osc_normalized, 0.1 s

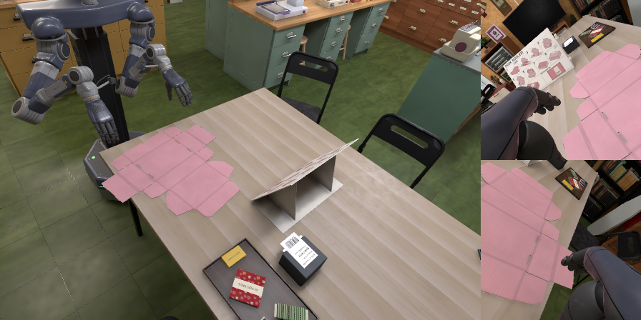R 496 -194 156, 0 0 -100, 100 0 0, 96, tips 15 -12 123, 21 106 124, 4 106 125, -13 107 122, -28 104 102. L 506 133 191, 27 1 -96, -96 -9 -27, 96, tips 15 12 123, 21 -106 124, 4 -106 125, -13 -107 122, -28 -104 102. Base. Camera 1492 -465 992, -47 52 -71, 66 74 11

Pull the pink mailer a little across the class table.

[0.000, 0.000, 0.000, 0.000, 0.000, 0.000, -1.00, 0.000, 0.000, 0.000, 0.000, 0.000, 0.000, 0.000, 0.000, 0.000, 0.000, 0.000, 0.000, 0.000, 0.000, 0.000, 0.104, 0.002, 0.083, 0.017, -0.072, 0.019, -1.00, 0.000, 0.000, 0.000, 0.000, 0.000, 0.000, 0.000, 0.000, 0.000, 0.000, 0.000, 0.000, 0.000, 0.000, 0.000, 0.000, 0.000, 0.000]
